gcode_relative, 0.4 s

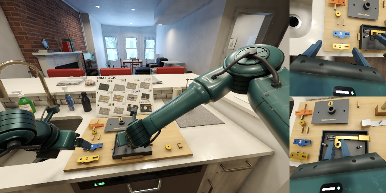R 486 14 988, 65 18 -74, 26 -96 0, 21. L 424 213 1036, 51 -8 -85, -15 -99 1, 98. Base. Camera 121 -12 1359, 90 -11 -41, -13 -99 0

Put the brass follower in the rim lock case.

T1 G91 G1 X0.0 Y-1.6 Z-5.8 A-0.2 B0.6 C-0.5 S0.3
